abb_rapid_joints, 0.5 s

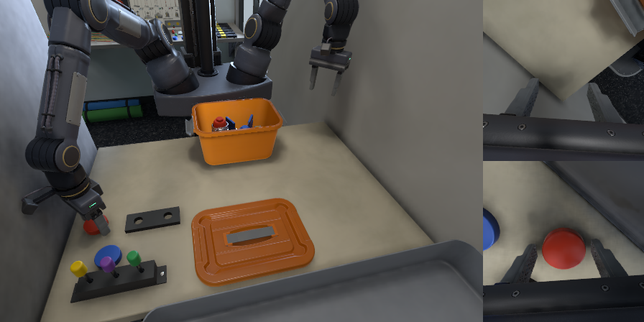R joints 15 57 -22 71 1 45 25, 530 -432 16, -1 0 -100, -79 -61 0, 72. L joints 13 10 3 118 -26 51 -48, 360 302 207, 0 0 -100, -81 -59 0, 65. Torso joints 526. Base. Camera 1025 -209 557, -72 25 -64, 32 95 1
T_ROB_R: MoveAbsJ [15.4,57.2,-22.0,71.2,0.8,44.6,25.3], vmax, fine, tool0;
T_ROB_R: g_MoveTo 72.0;
T_ROB_L: MoveAbsJ [13.2,9.6,2.8,118.2,-25.9,51.4,-48.2], vmax, fine, tool0;
T_ROB_L: g_MoveTo 65.0;
Set_torso [526.2];
Set_base [0.0,0.0,0.0];

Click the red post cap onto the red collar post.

T_ROB_R: MoveAbsJ [15.2,56.9,-22.1,71.9,0.7,43.9,25.5], vmax, fine, tool0;
T_ROB_R: g_MoveTo 23.5;
